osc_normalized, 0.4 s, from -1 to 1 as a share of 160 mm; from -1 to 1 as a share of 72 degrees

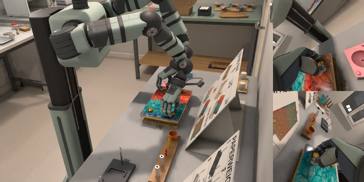R 435 -122 65, -1 0 -100, -55 -83 1, 22, tips 13 21 104, 18 56 105, 3 56 106, -10 56 102. L 380 100 64, -2 -1 -100, 94 35 -2, 17, tips 18 -24 104, 19 -52 104, 4 -56 106, -11 -49 102. Base. Camera 497 -1035 700, -19 85 -49, 98 18 -7

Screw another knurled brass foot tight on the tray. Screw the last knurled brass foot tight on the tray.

[0.000, -0.006, 0.001, -0.001, 0.002, -0.019, 0.90, 0.000, 0.003, 0.000, 0.000, -0.034, 0.000, 0.000, -0.004, -0.001, 0.000, -0.037, 0.000, 0.002, -0.003, 0.002, 0.000, 0.000, 0.000, 0.02, -0.019, 0.072, 0.001, -0.005, -0.078, 0.001, 0.000, -0.047, -0.006, 0.000, -0.076, 0.000, 0.000, 0.000, 0.000]
